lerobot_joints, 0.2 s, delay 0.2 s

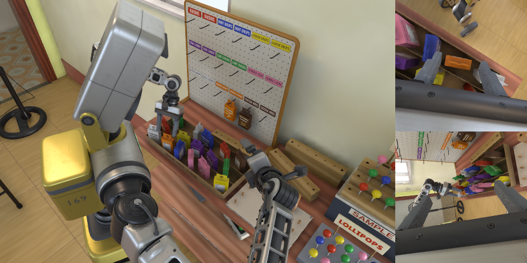R joints 73 73 -66 122 -56 45 -152, 405 -126 355, 23 85 -47, 26 -52 -81, 110. L joints 81 83 -103 117 103 -77 -108, 268 311 129, -31 -29 -91, -67 74 0, 66. Torso joints 478. Base. Camera 62 -569 1002, 26 66 -70, 92 -38 -1
{"right_j1.pos": 72.9, "right_j2.pos": 73.0, "right_j3.pos": -66.0, "right_j4.pos": 122.2, "right_j5.pos": -56.0, "right_j6.pos": 45.3, "right_j7.pos": -151.5, "right_grip.pos": 100, "left_j1.pos": 80.8, "left_j2.pos": 83.0, "left_j3.pos": -103.4, "left_j4.pos": 117.3, "left_j5.pos": 103.5, "left_j6.pos": -77.1, "left_j7.pos": -108.5, "left_grip.pos": 60, "t1.pos": 477.6, "forward.pos": 0.0, "left.pos": 0.0, "turn_left.pos": 0.0}

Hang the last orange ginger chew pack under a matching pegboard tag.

{"right_j1.pos": 73.0, "right_j2.pos": 72.9, "right_j3.pos": -66.0, "right_j4.pos": 122.1, "right_j5.pos": -56.0, "right_j6.pos": 45.4, "right_j7.pos": -151.5, "right_grip.pos": 100, "left_j1.pos": 80.7, "left_j2.pos": 81.6, "left_j3.pos": -106.6, "left_j4.pos": 116.0, "left_j5.pos": 102.5, "left_j6.pos": -73.9, "left_j7.pos": -108.8, "left_grip.pos": 60, "t1.pos": 477.2, "forward.pos": -0.2, "left.pos": 0.0, "turn_left.pos": 0.0}
